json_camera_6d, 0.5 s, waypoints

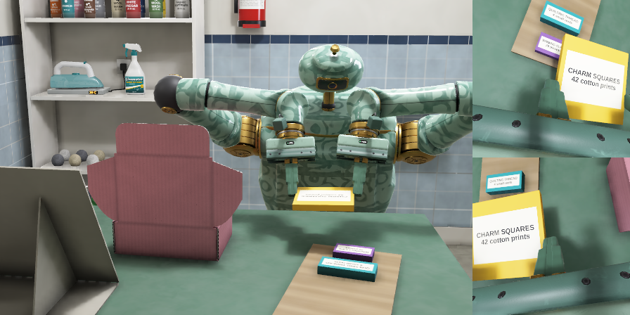R 128 75 1339, 1 95 -32, -99 5 13, 0. L 270 73 1312, -16 94 -30, -98 -11 19, 0. Base. Camera 500, 0 -97 -24
{"right": {"position": [0.128, 0.075, 1.339], "rotation": [-0.141, -0.312, -0.940, -0.990, 0.053, 0.131], "gripper": 0.000}, "left": {"position": [0.270, 0.073, 1.312], "rotation": [-0.143, -0.319, -0.937, -0.976, -0.110, 0.186], "gripper": 0.000}, "base": [0.000, 0.000, 0.000]}

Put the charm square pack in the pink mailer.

{"right": {"position": [0.133, 0.074, 1.339], "rotation": [-0.139, -0.312, -0.940, -0.990, 0.075, 0.121], "gripper": 0.000}, "left": {"position": [0.264, 0.072, 1.313], "rotation": [-0.143, -0.320, -0.936, -0.972, -0.134, 0.194], "gripper": 0.000}, "base": [0.006, -0.062, -0.005]}
